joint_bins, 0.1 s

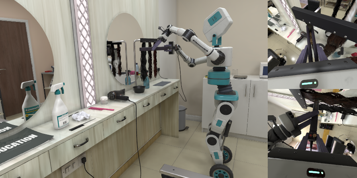R joints 71 16 -44 91 -81 43 66, 522 134 1313, 18 98 0, 1 0 -100, 34. L joints 132 17 -106 67 -97 95 75, 630 211 1310, 58 40 -71, 56 -83 0, 37. Torso joints 389. Base. Camera -15 2031 1332, 42 -88 -21, -91 -42 -5

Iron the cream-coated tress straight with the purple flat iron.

125 129 128 129 128 127 126 0 127 130 127 132 127 127 131 54 128 128 128 128
